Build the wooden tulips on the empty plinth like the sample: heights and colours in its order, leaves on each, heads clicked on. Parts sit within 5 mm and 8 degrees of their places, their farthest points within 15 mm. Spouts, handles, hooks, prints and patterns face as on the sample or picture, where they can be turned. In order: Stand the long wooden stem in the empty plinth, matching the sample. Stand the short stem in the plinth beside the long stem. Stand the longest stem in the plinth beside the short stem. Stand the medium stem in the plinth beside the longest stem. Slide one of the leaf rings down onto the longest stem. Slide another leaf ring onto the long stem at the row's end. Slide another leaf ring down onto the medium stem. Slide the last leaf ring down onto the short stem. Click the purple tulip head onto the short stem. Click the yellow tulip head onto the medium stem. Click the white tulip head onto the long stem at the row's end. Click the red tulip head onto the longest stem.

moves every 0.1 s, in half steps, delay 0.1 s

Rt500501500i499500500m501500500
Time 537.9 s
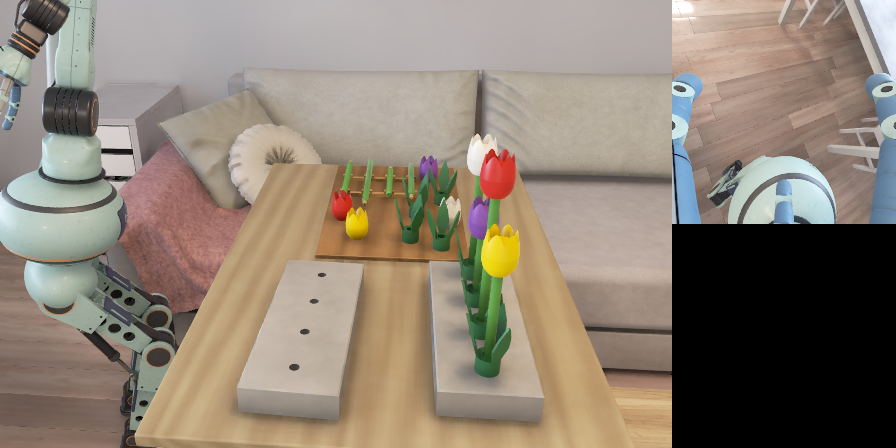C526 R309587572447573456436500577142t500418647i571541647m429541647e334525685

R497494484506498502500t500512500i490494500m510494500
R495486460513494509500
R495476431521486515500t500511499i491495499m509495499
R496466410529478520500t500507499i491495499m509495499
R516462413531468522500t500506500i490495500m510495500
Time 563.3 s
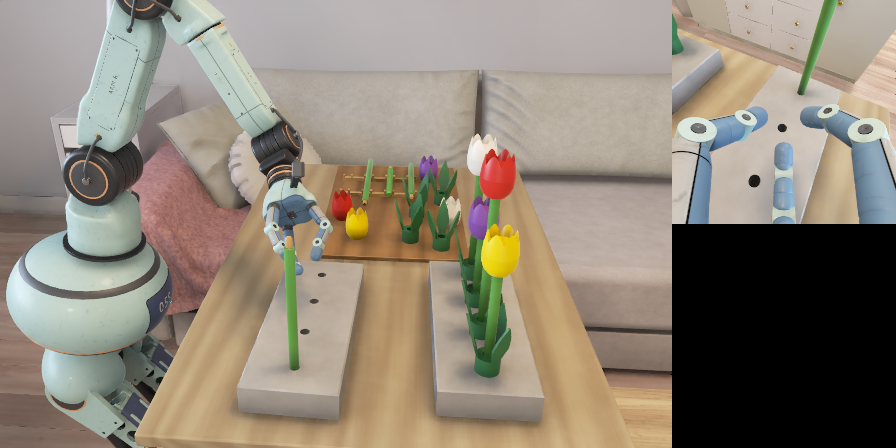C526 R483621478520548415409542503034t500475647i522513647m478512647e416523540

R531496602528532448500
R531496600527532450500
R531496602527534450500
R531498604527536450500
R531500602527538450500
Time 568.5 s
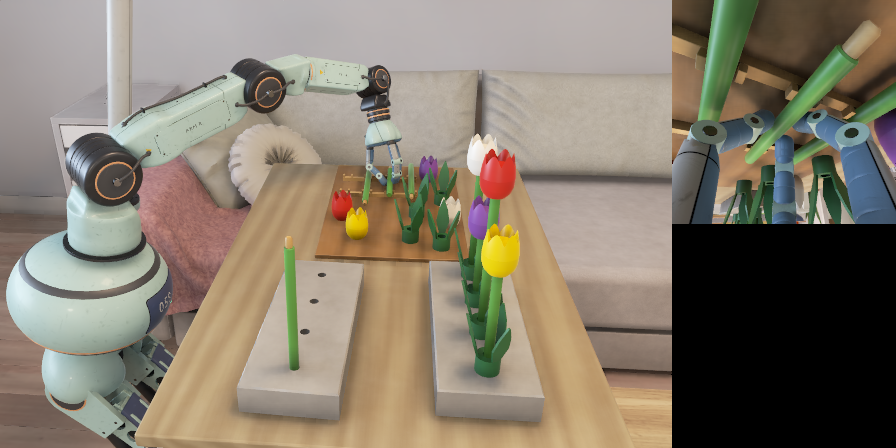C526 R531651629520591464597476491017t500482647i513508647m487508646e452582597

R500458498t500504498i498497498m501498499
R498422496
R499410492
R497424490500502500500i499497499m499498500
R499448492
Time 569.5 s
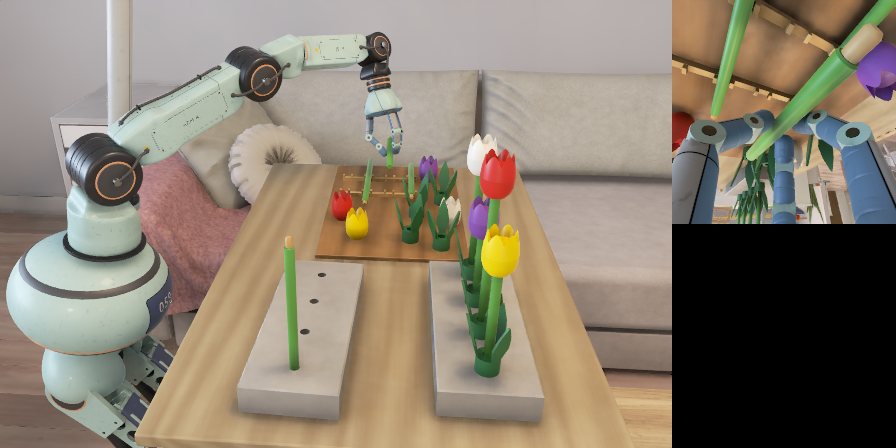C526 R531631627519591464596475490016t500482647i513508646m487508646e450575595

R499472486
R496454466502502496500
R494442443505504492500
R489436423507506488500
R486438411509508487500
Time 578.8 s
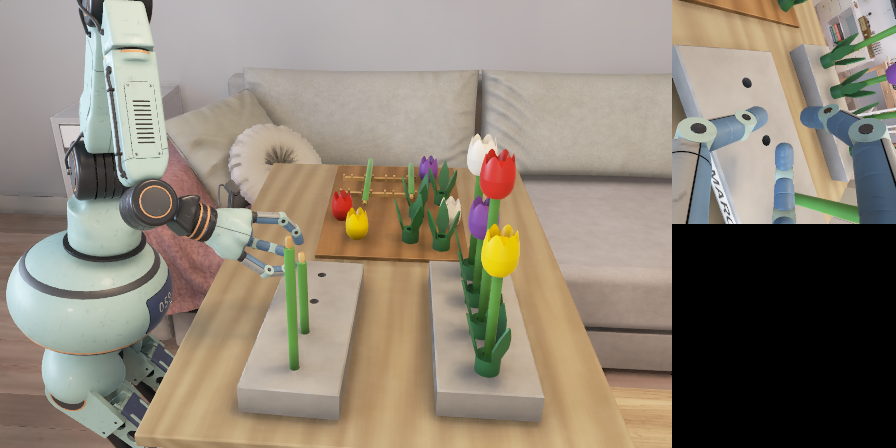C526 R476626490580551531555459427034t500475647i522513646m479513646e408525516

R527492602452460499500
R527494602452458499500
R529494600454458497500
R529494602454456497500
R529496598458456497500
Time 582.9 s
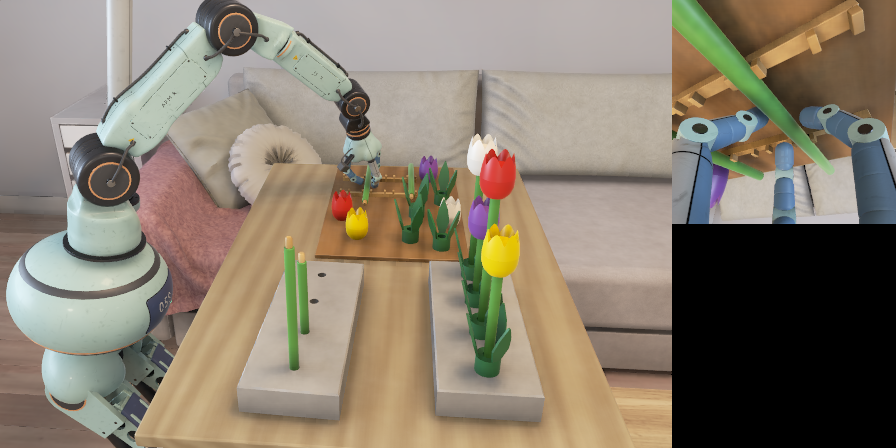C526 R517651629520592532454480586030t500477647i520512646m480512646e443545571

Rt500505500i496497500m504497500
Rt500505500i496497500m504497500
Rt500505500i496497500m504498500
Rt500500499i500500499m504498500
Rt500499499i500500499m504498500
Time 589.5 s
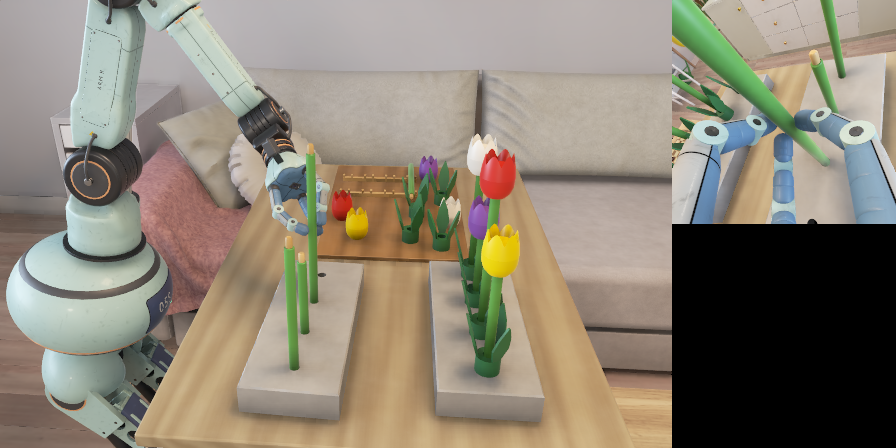C526 R487611483539543419437577511015t500485646i516510647m489506646e405519541

hold
R500502500t500506497i489493494m507500497
R500504500t500511495i483490490m513496493
R500510500t500515493i478487486m518494490
R500514500t500512494i480489488m515496492
R500522500t500512494i478488487m515498493
R500528500m513500494
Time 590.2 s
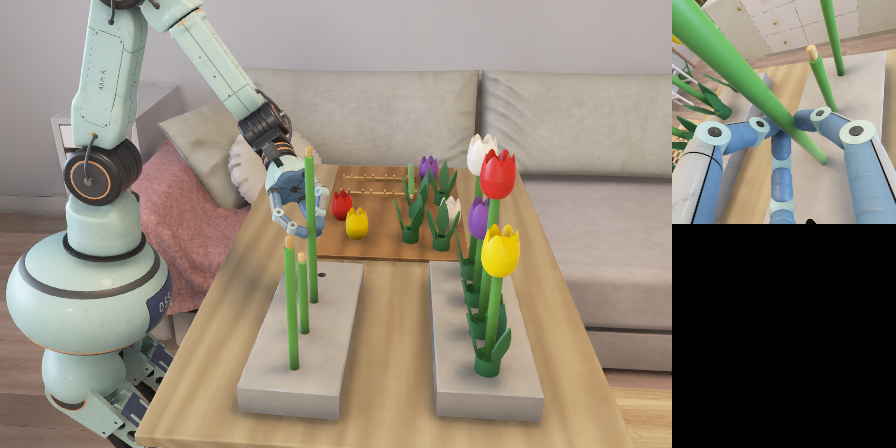C526 R487614483539543418437577511009t500488645i516509646m492501643e407520541

R500530500m513501494
R500530500m513502494
R502524500
R502520500
Ri478487486m513503494
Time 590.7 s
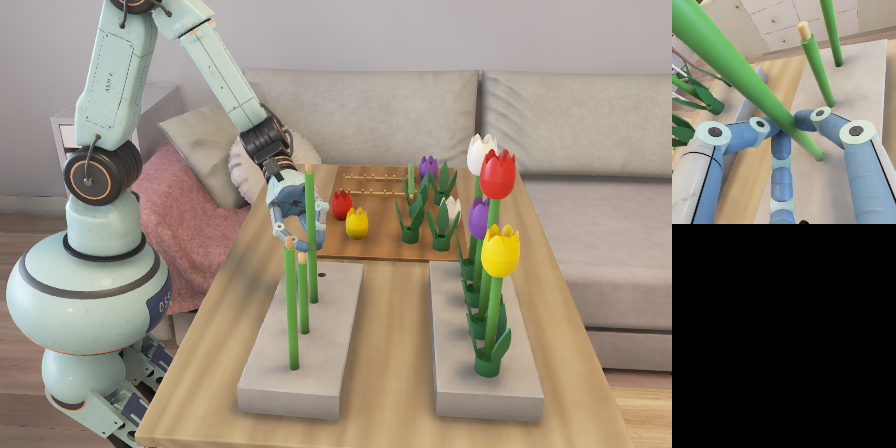C526 R487620483539543418437577511009t500488645i516508646m493501643e412522541

R500508498i477489486m512506495
hold
Rm512507496
R500506500
R500502500
R500500500t500508495i481492490m507502497
R500500498t500503499i493497497m503502499
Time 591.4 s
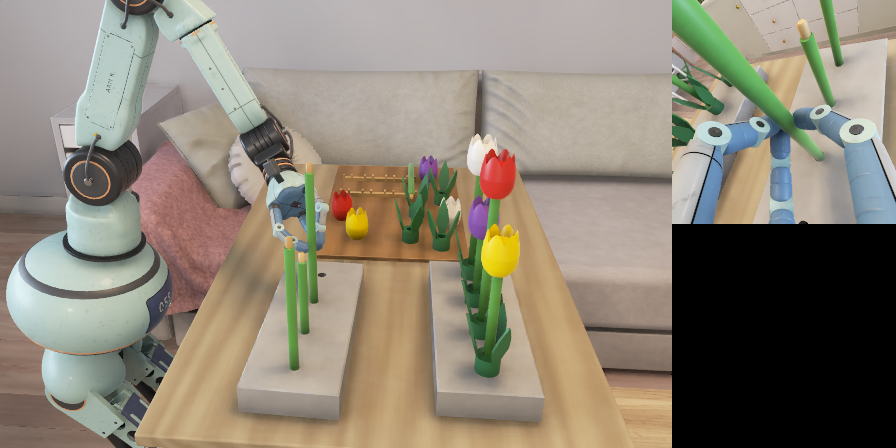C526 R487620483539543418437577511008t500488645i517507646m493500643e413522540

Rt500499500i501500500m499500500
R502500500t500497500i503501500m497501500
Rt500495500i504502500m495502500
Rt500489501i506505500m488509502
Rt500489501i506506500m489510503
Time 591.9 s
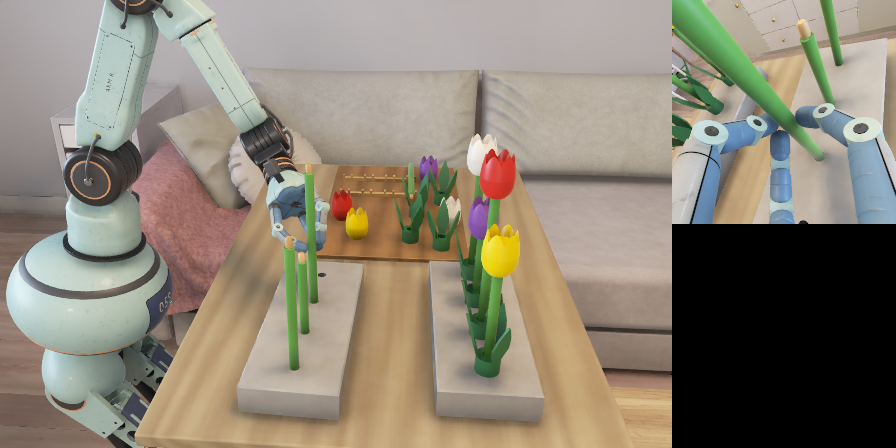C526 R487620483539543419437577511015t500485645i520509646m491501643e413522540

Rt500493501i501503500m491509503
Ri498500500m495505502
hold
R498498502
R493494512
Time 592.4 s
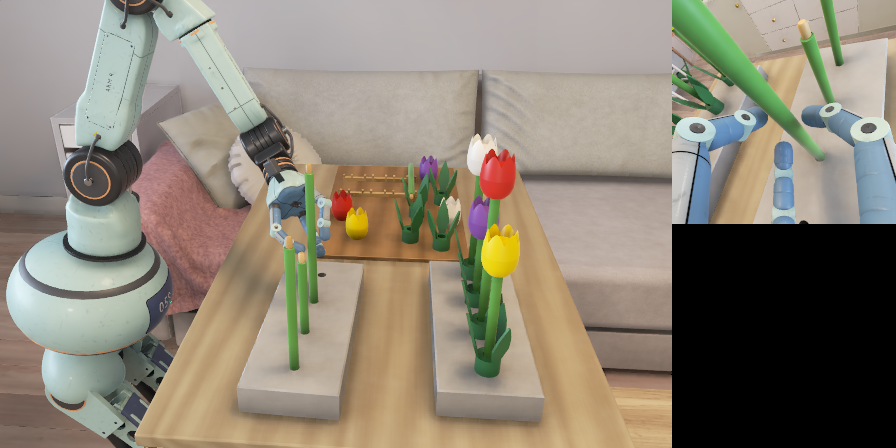C526 R487620483539543419437577511033t500475646i523513646m479511646e413522540

R491490521m499501500
R487482537502500500500
R486478553504500500500
R495478578510500499500
R507480597516500497500
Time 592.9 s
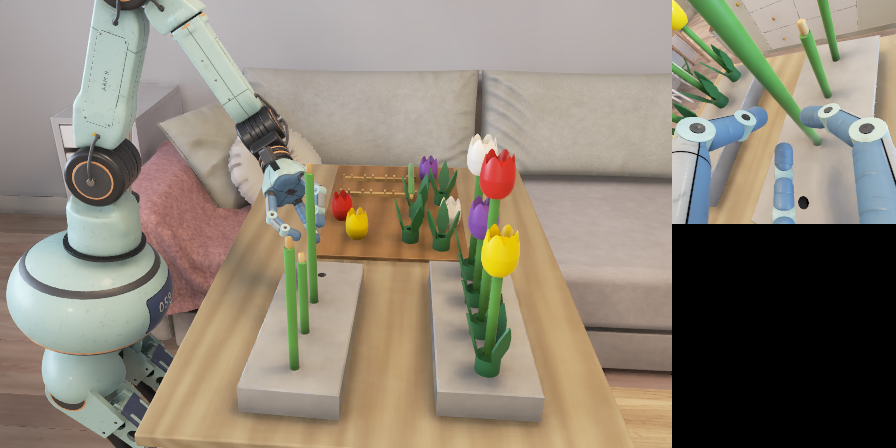C526 R484616491539544419437577512034t500475646i522512646m478512646e406520542

R523486604524498496500
R531492602530498496500
R537496601534500494500
R541498601536500494500
R545500601538502497500
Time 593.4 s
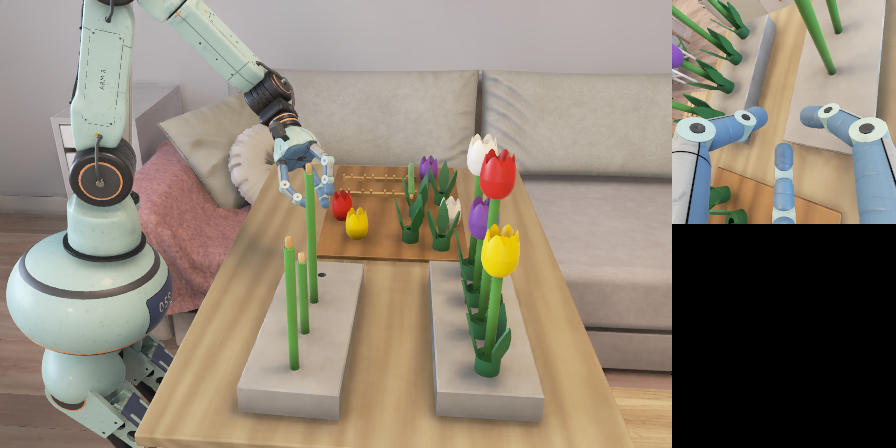C526 R489613518541560431440575529034t500475646i522512646m478512646e401518544

R547502599538502497500
R549504600536502496500
R549506598536502498500
R551508598538502499500
R553508598538504499500
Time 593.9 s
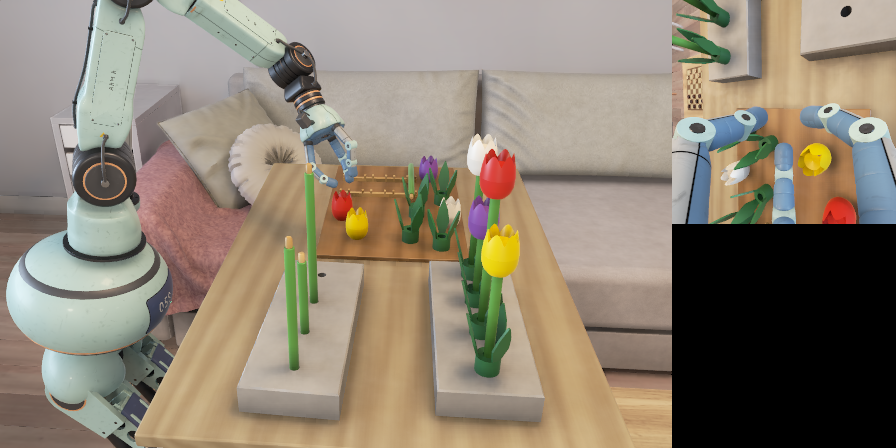C526 R501614545542578453443562553034t500475646i522512646m478512646e406520547

R552508596536504500500
R554510596538504503500
R554512594538504503500
R556514594538506503500
R554516592536506504500
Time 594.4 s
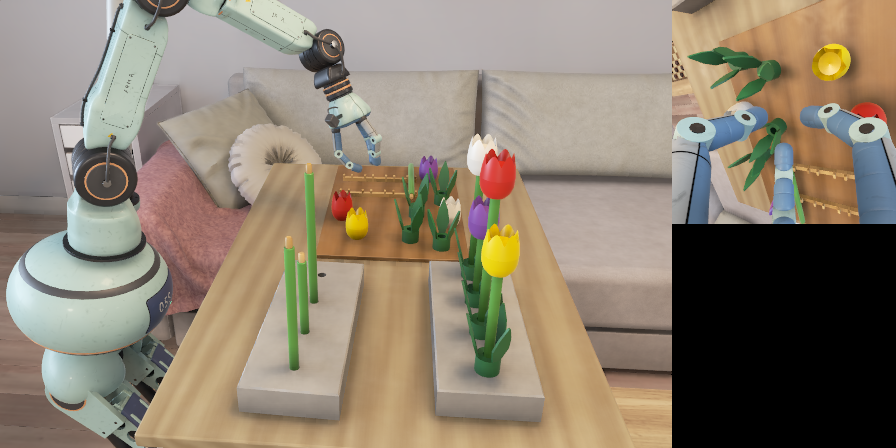C526 R515617572539590481445540573034t500475646i522512646m478512646e418524553

R554518594536506504500
R554520592536506504500
R554520590536506506500
R556526590536506508500
R556530590536506508500
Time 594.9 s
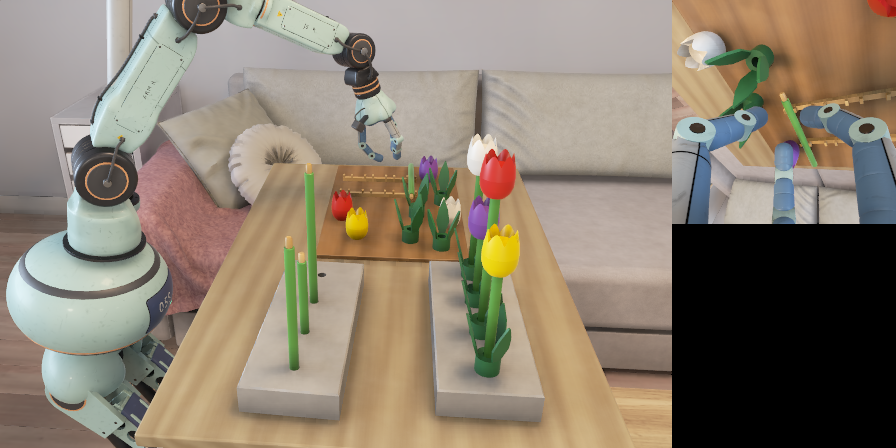C526 R528622599533594508448511585034t500475646i522512646m478512646e433534560

R554538588532506508500
R552546584526504508500
R545556571518504505500
R536560557512502503500
R522552534
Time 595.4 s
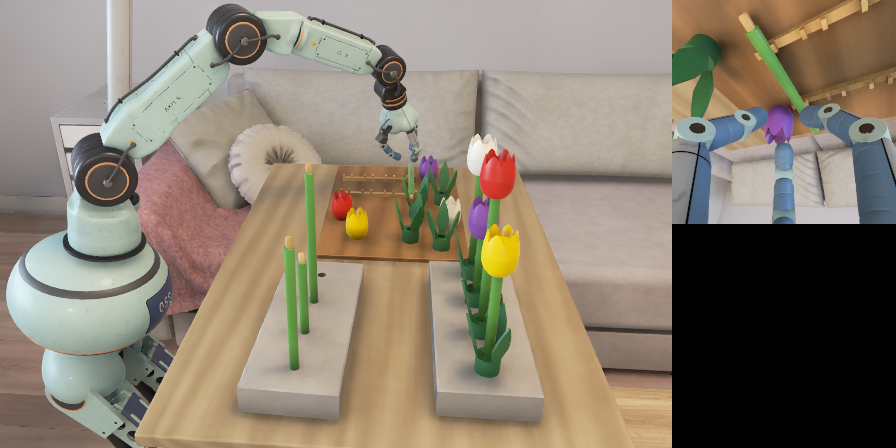C526 R541632622526592529452486587034t500475646i522512646m478512646e449551569

R511542515
R504522504
hold
hold
R502516502500502500500
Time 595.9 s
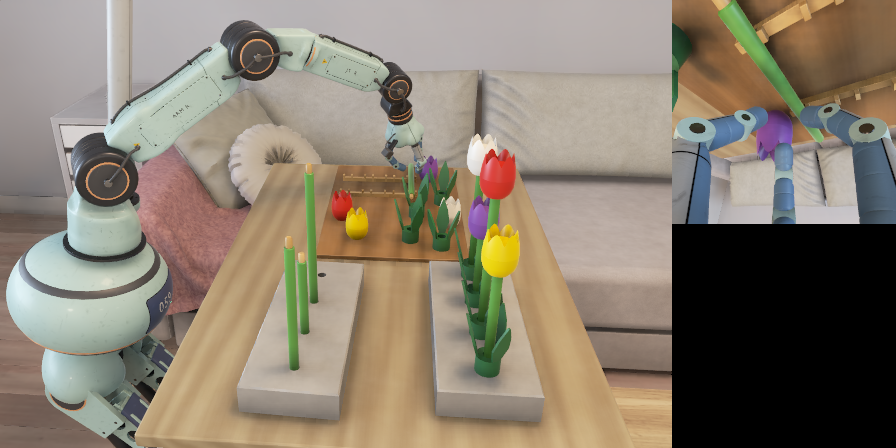C526 R544641627526591532452484586034t500475646i522512646m478512646e453558572

R502532504
R504542506
R504538504
R502532502
R502522502
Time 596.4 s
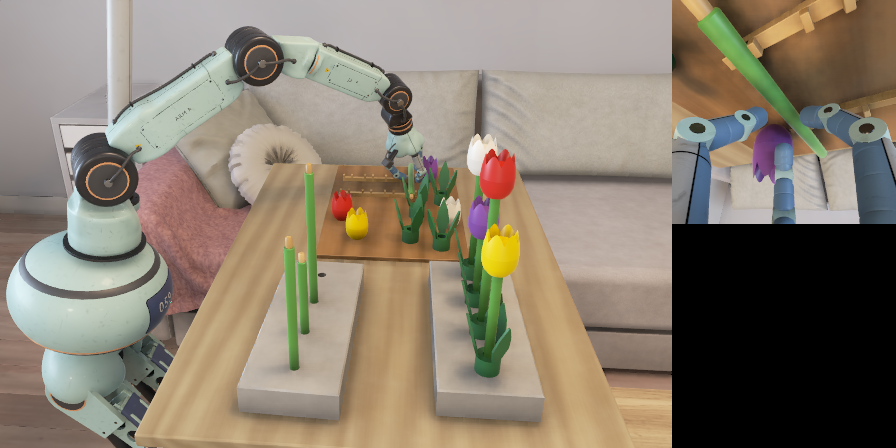C526 R545648628526591531453484587034t500475646i522512646m478512646e455561573

hold
R500504500
Rt500504500i496498500m504498500
hold
Rt500504500m504498500
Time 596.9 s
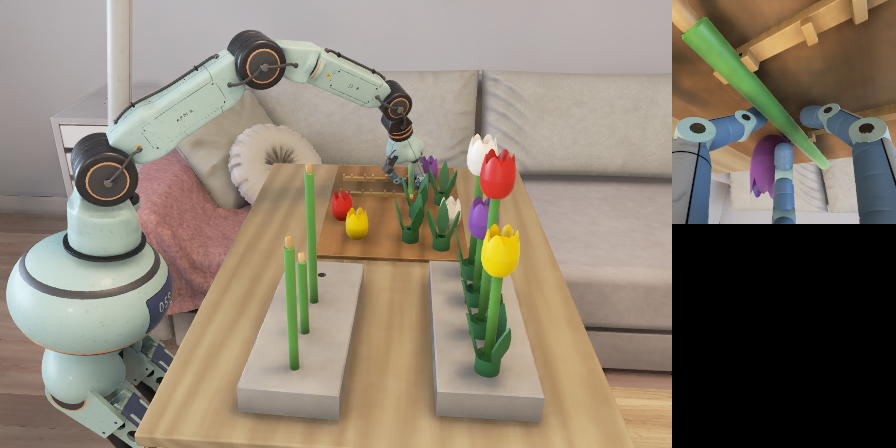C526 R545651628526591531453484587033t500476646i521512646m479512646e456563574

Rt500504500i496498500m504498500
Rt500504500i496498500m504498500
Rt500504500i496498500m504498500
Rt500504500i496498500m504498500
Rt500501500i499499500m501499500
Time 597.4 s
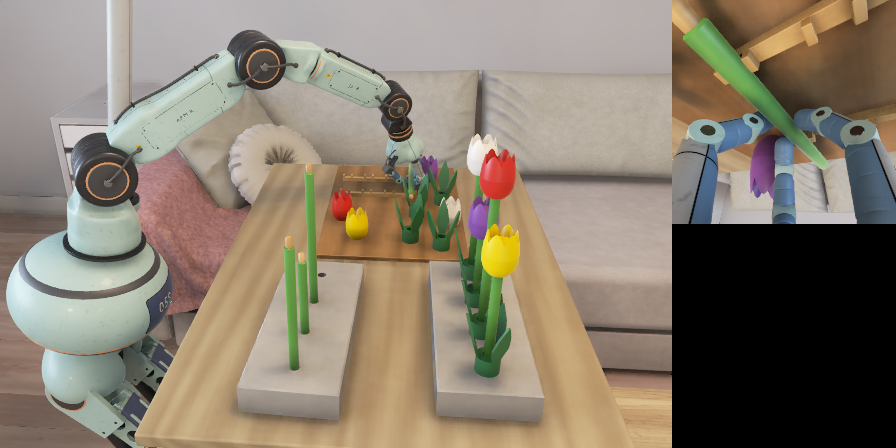C526 R545651628526591531453484587021t500482646i516509647m484509647e456563574

Rt500502499i495497498m504498498
Ri495497497
R500498500t500504498i493496497m505498498
R500490500t500504499
R500476500i495497498m504499499
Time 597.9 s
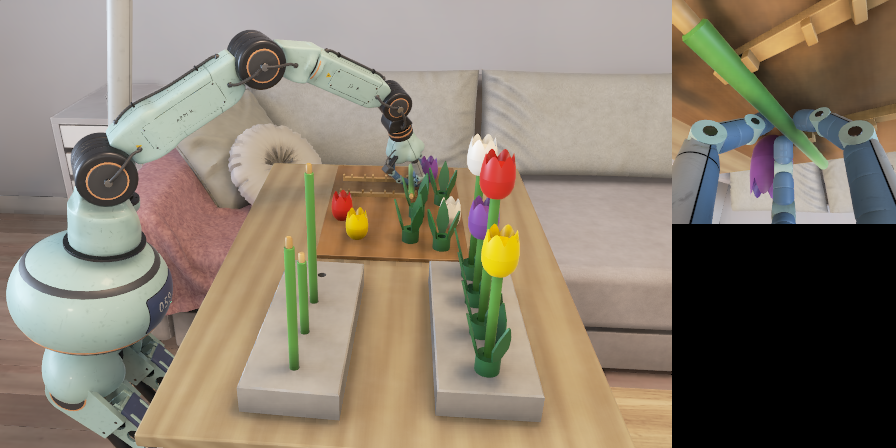C526 R545651628526591531453484587018t500483646i516509647m486508646e456563573

R500442498m503500499
R498412496
R497412492
R497432490
R498462494t500502499i495496497m503502499
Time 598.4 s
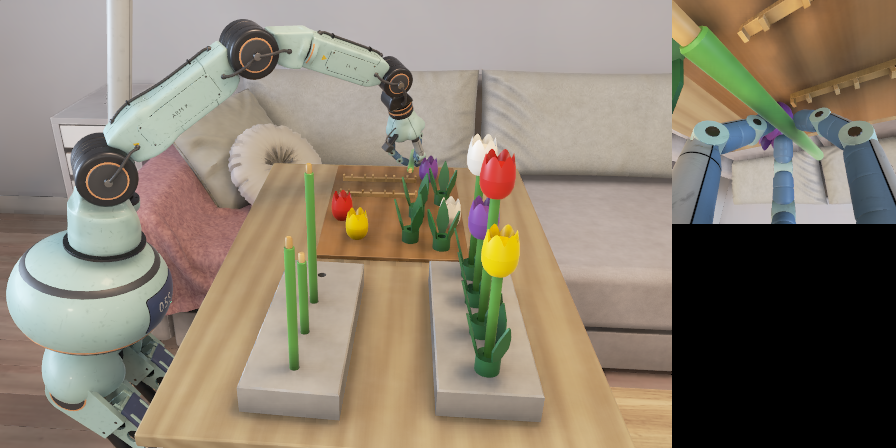C526 R545635627526591531453484587016t500485646i516509647m487507646e452557572

hold
R500500500
hold
R500496498
R498480496
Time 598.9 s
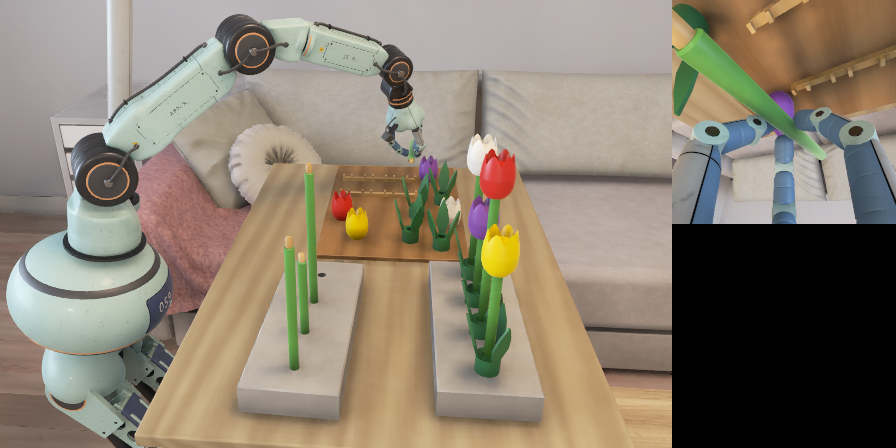C526 R544631627526591531453484587016t500485646i516509647m487507646e451555571

R495462490498500498500
R486444471492498495500
R475438450486496495500
R467442432480496493500i494495497m502501500
R459452421475494490500
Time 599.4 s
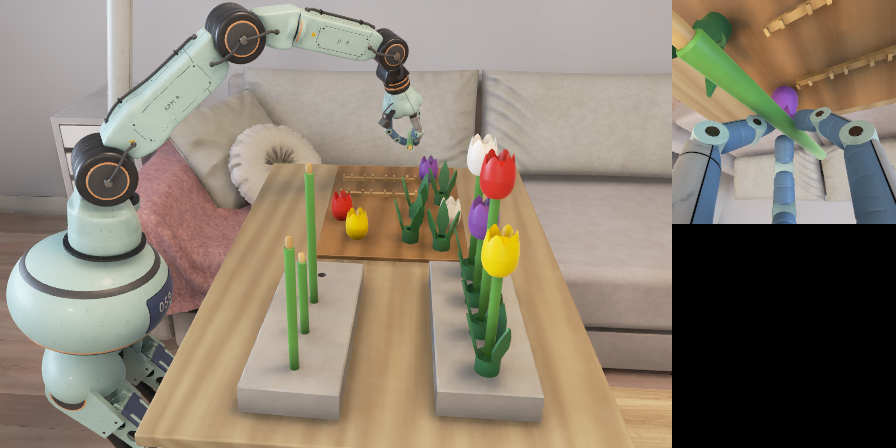C526 R542620620529592527451490587016t500485646i516509647m487507646e446547568

R458460417469492488500
R460466415467492488500
R460472415465492490500
R458474413462492491500
R456478413462492493500
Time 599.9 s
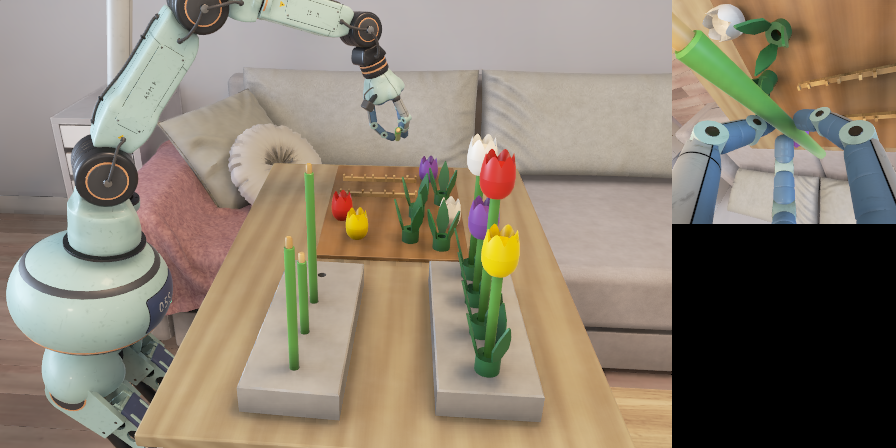C526 R531609597538592504446518582016t500485646i516509647m487507646e430532559

R456480413464494494500
R458482411464494494500
R458482413462494495500
R458484413462494497500
R458486413462494497500
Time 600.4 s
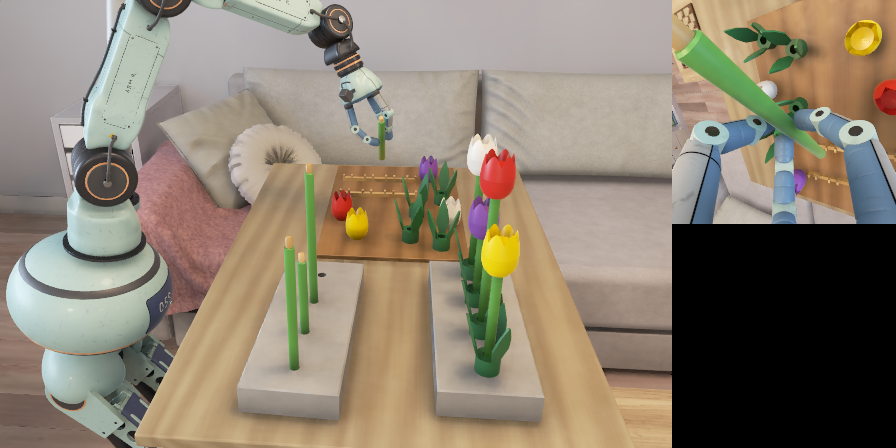C526 R520603572545587477443547568016t500485646i516509647m487507646e416524552

R458488411462496497500
R456490409462496499500
R458492411464496502500
R458494411464496502500
R458496411464498502500
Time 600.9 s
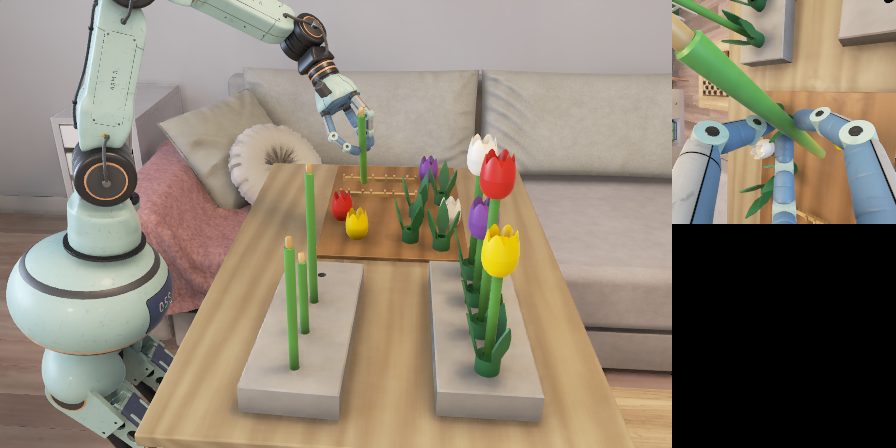C526 R508599545548572450441569543016t500485646i516509647m487507646e403519546

R458498411462498501500
R456502409462500503500
R458506411464500504500
R458514407468500504500
R460522413474502504500
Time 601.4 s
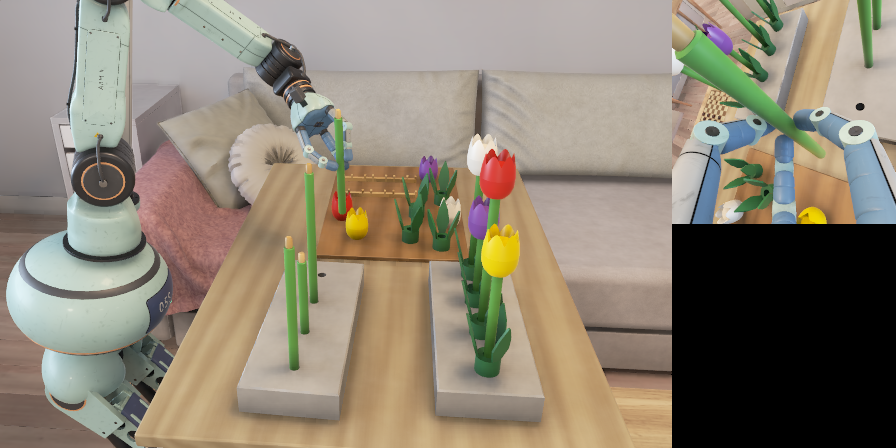C526 R497599522548554431440577519016t500485646i516509647m487507646e398518543

R465536427482502503500
R474548446490502503500
R486546469
R495536488
R498522498
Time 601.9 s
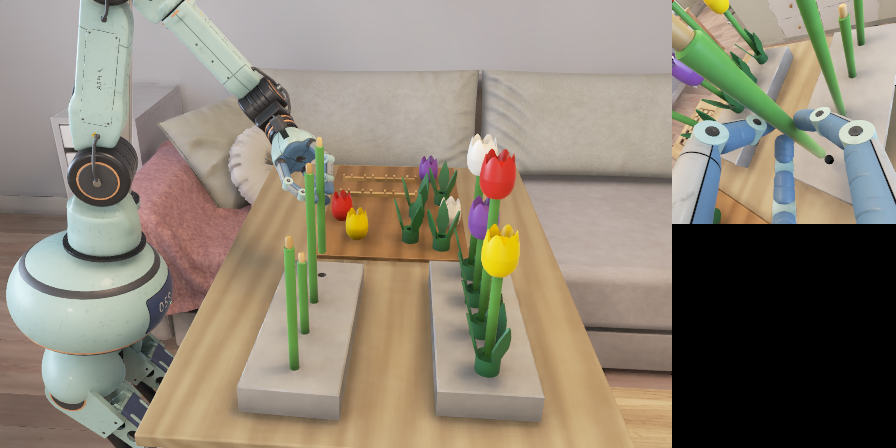C526 R490608505547545424438578508016t500485646i516509647m487507646e400518543

hold
hold
hold
R500510500
R500522500
R500530500500500498500
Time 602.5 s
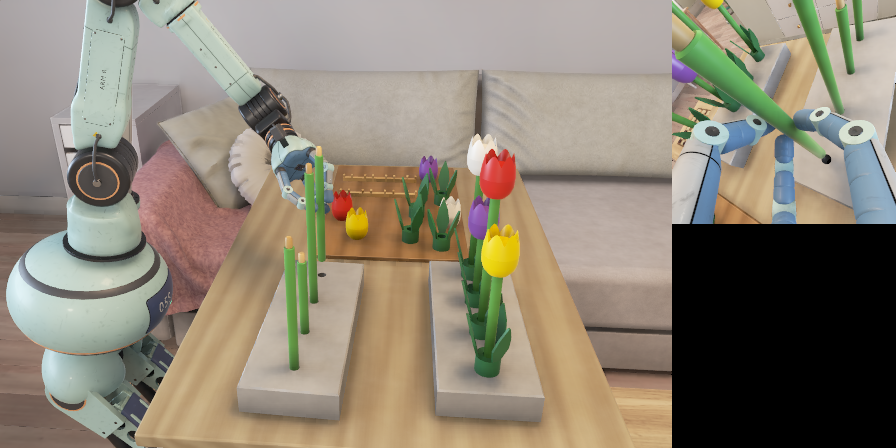C526 R489612505546545424438578508016t500485646i516509647m487507646e403519544

R500528500502500498500
R498524498
R498520498
R500516500
R502512502
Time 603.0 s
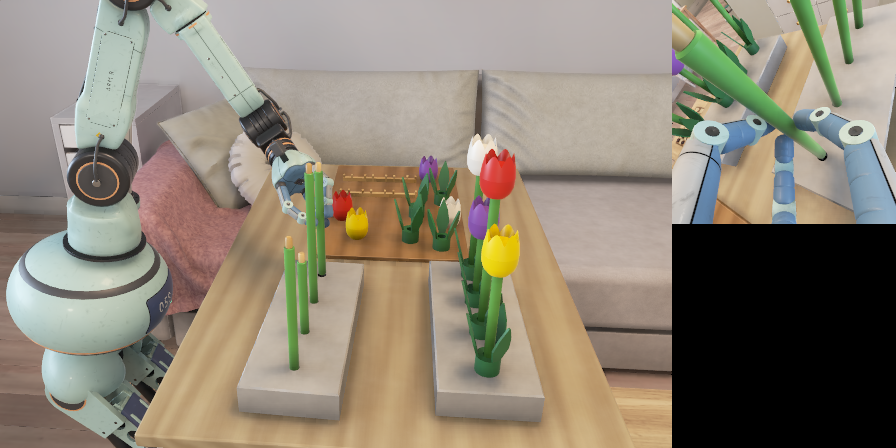C526 R489619504547546424438578509016t500485646i516509647m487507646e409520544

R500510502
R500510500
hold
hold
hold
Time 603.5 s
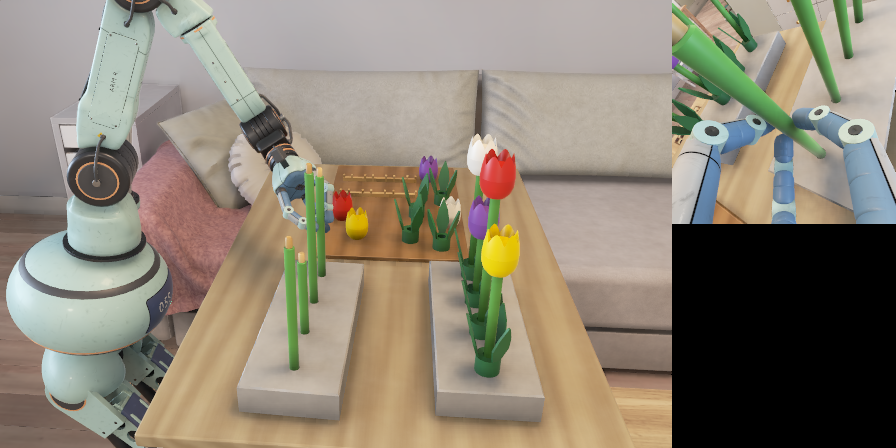C526 R489621505547545424438578509016t500484646i517507646m488507646e411521545

Rt500504498i489496496m503501499
R500506500t501509496i484493492m509498496
R500510500t501515493i477490487m516494491
R500516500t501515492i477489486m518493490
R500522498t501514492i476490486m517495491
R500528498t501513493i477490487m515498493
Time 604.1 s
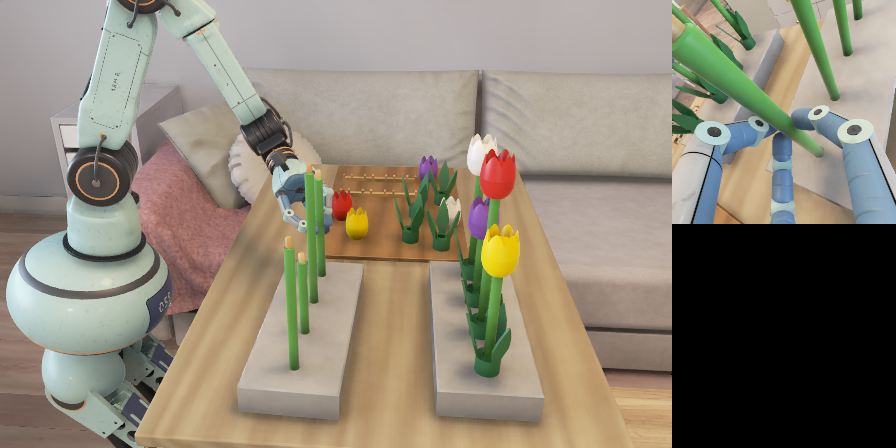C526 R489624505547545424438578509010t500487645i516506646m491503644e414522545

R500532500t501512494i476491487m514499494
R500530500t501512494
R500526500
R500520498t501512493i476491486m514500493
R500514498t501511494m514501494
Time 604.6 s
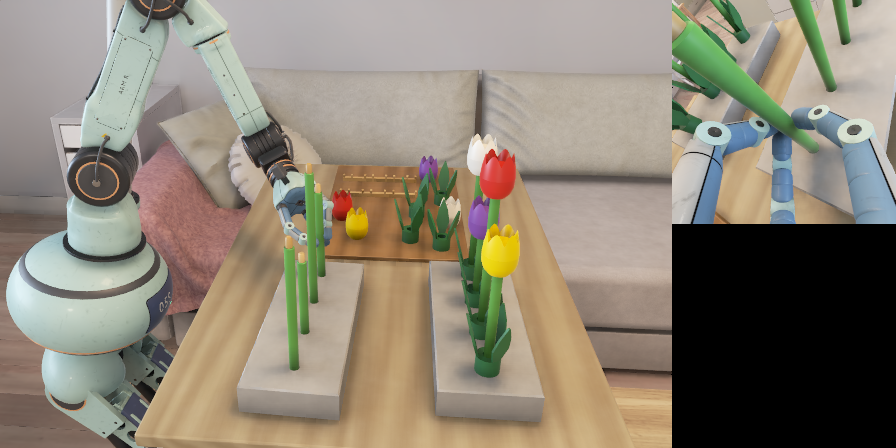C526 R489629505547545424438578509010t500488645i517506646m491503644e419524545

Rt501511494i475492486m513502495
R500508500t501511494m512503496
Rt501511494m511504496
Rt501511494
R500502498t502511494i474493486m511505496
R500500498t501508495i481493490m506500497
Rt500503499i493498498m503501499
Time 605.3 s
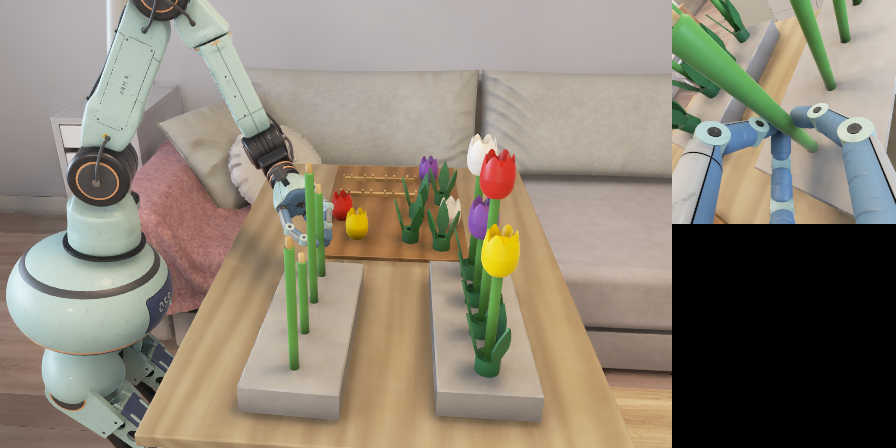C526 R489630505547545424438578509010t500488645i517505646m492502643e420525546

Rt500499500i501500500m499500500
R500500500t500497500i503501500m498501500
Rt500495499i504502499m496502500
R500500500t500490501i505506500m488509502
Rt500490501i504507500m488510503
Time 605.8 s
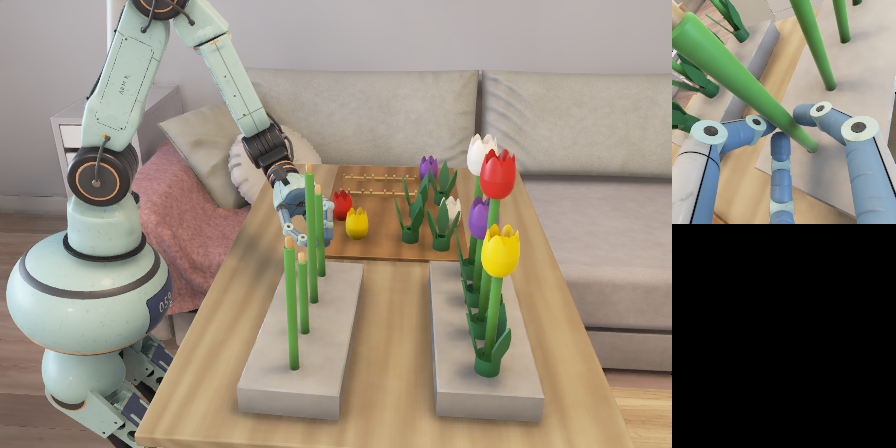C526 R489630505547546424438578509016t500484645i521506646m490502643e419525545

Rt500494502i500505501m491508503
Rt500498501
hold
R500498502t500494500i504503500m494504500
R495494510t500482500i515509500m484510500
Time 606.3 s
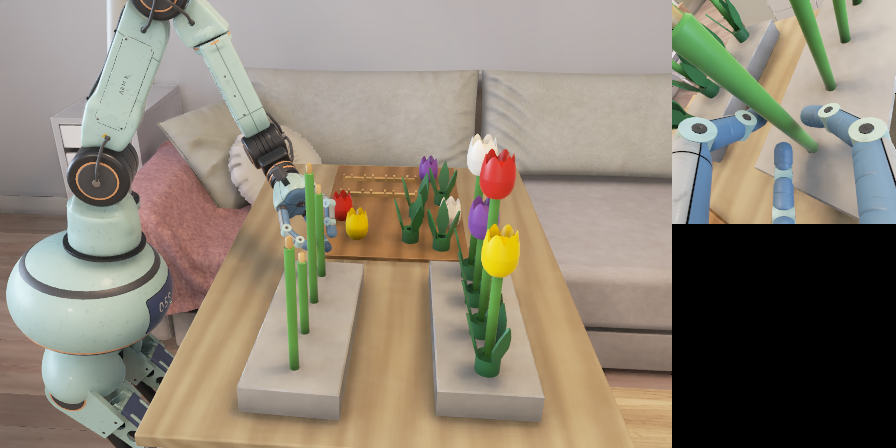C526 R489630505547546424438578509034t500475647i522512647m478512646e420525545

R491490517t500474500i522513500m478513500
R486484529502500498500m482511500
R489476541508500497500
R510470559527502492500
R537468571543502489500
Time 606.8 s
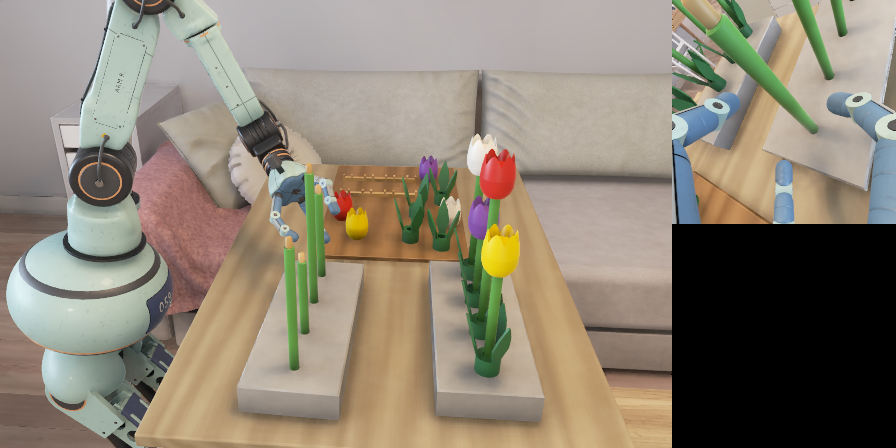C526 R487626512548548427440579513085t500449647i544525647m457525647e414522546

R557470574555504486500
R567476569559508488500
R576476567561510490500
R580478566563512490500
R580482562563514494500
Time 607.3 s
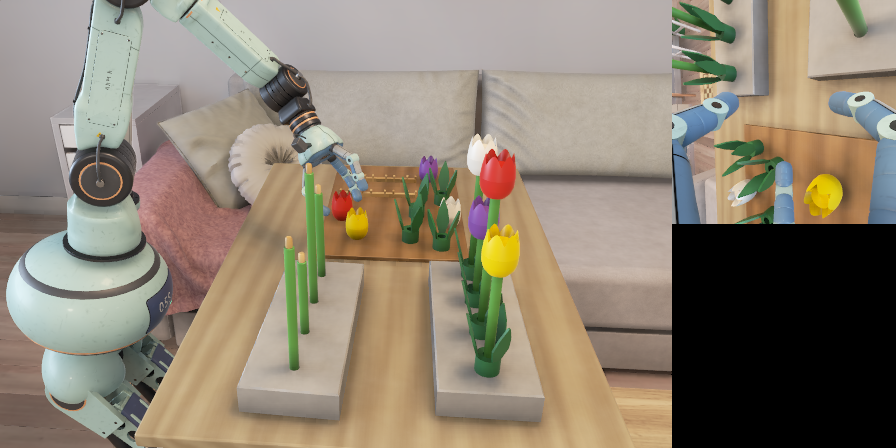C526 R504619533550574455451567556087t500449647i545525647m456526647e405519545

R580486560562514498500
R584490560562516500500
R582498556558516502500
R573510551546512503500
R559522540532508504500
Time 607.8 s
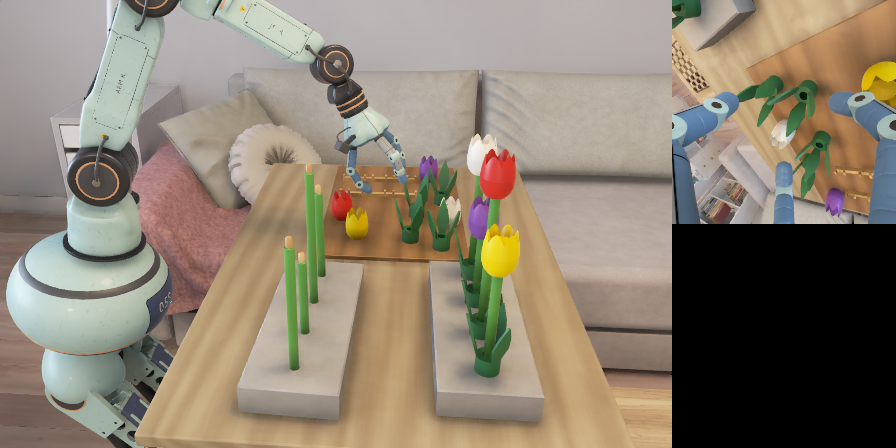C526 R525617550546589494462526589087t500448647i545525647m456526647e417523545

R536532525518504503500
R519532509
R506520500
hold
R498502500
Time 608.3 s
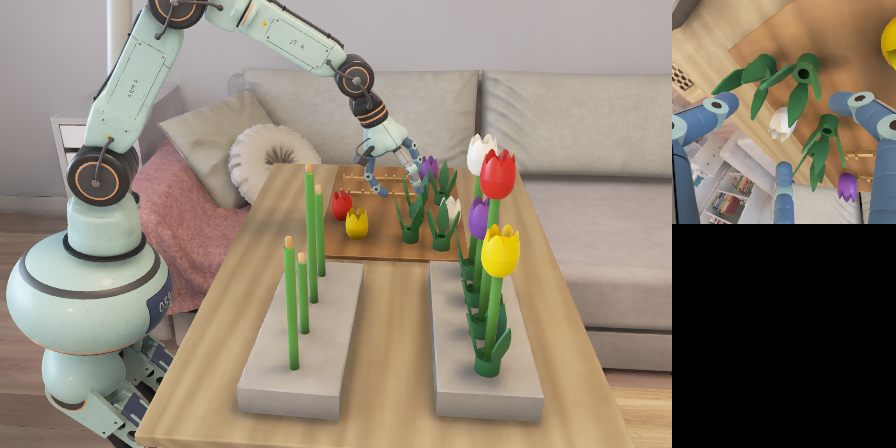C526 R532623555544590503464515592087t500448647i545525647m456526647e427528546

hold
R500504500
R502518500
R506538500
R512564503500498502500
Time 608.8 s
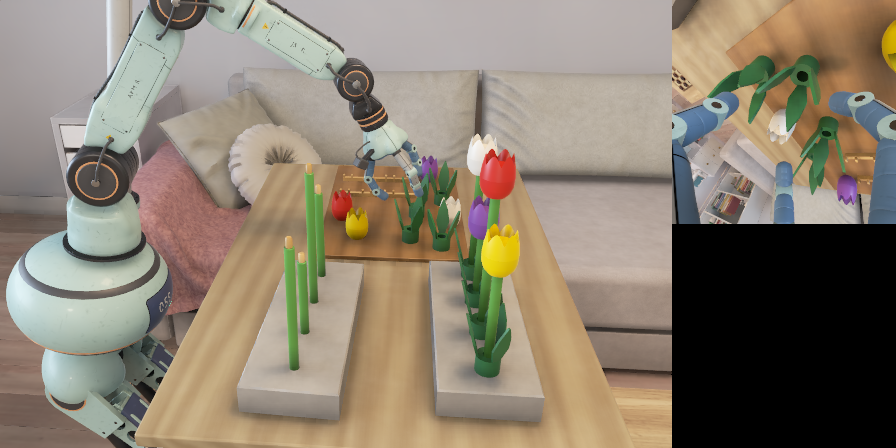C526 R533626555544590503464515592087t500448647i545525647m456526647e428529546

R514580503
R512576501
R508560499
R506540500
R504526500t500505500i496498500m504497500
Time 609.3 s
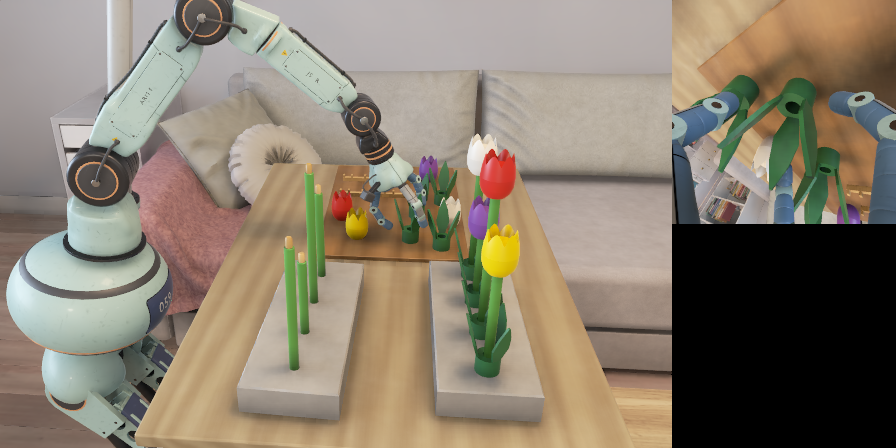C526 R536643555543590503463515592087t500448647i545525647m456526647e437536547

R502512500
Rt500505500i496498500m504497500
R500500500t500505500i496498500m504498500
Rt500505500i496498500m505498500
Rt500505500i496498500
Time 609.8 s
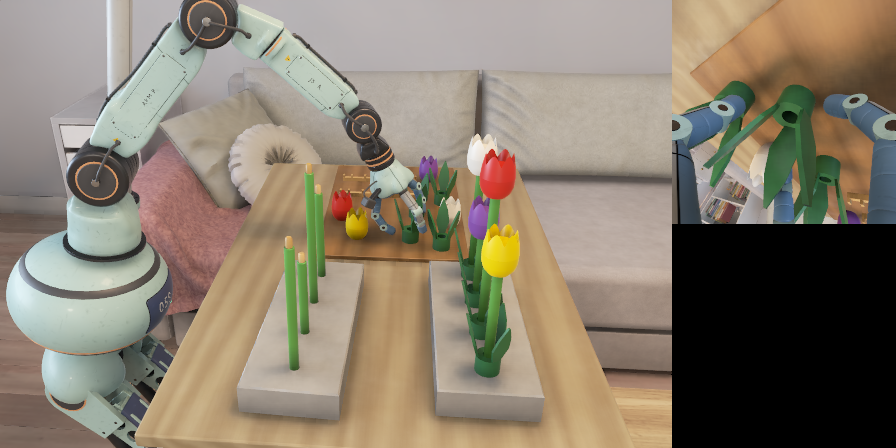C526 R536646555544590503463515592075t500455647i540523647m460522647e440537547

Rt500505500i496498500m504498500
Rt500505500i495497500m504497500
Rt500506500m504497500
Rt500506500i495497500m504497500
Rt500506500i495497500m505498500
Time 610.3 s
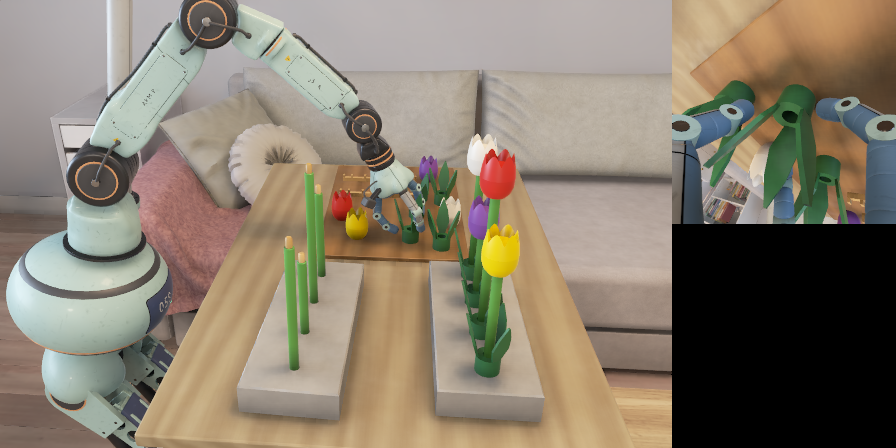C526 R536646555544590503463515592060t500463647i534520647m466519647e440537547

Rt500506500i495497500m505498500
Rt500506500i495497500m505498500
Rt500506500i495497500m504497500
Rt500506500i495497500m504497500
Rt500502499i498499499m501499499
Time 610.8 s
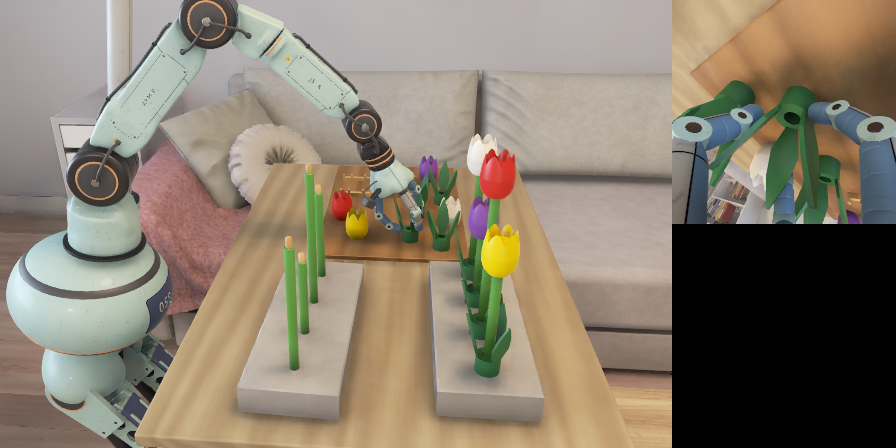C526 R536646555544590503463515592046t500472647i528516647m472516647e440537547

Rt500506497i492495497m508495497
Rt500511495i486492494m514492494
R500498500t500513495i483490493m517490493
R500490500i486491494m513493495
R500474500
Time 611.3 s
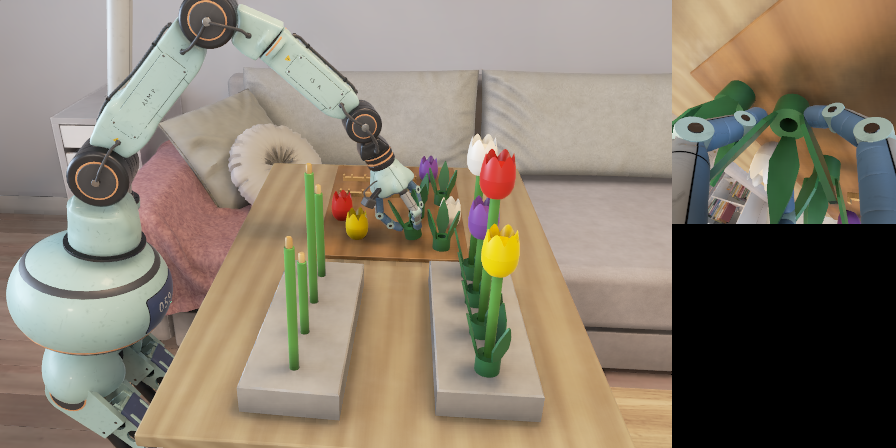C526 R536645555544590503463515592037t500475645i524514646m476514645e439537547

R498434498
R496400496
R494400494
R495426492
R498460494
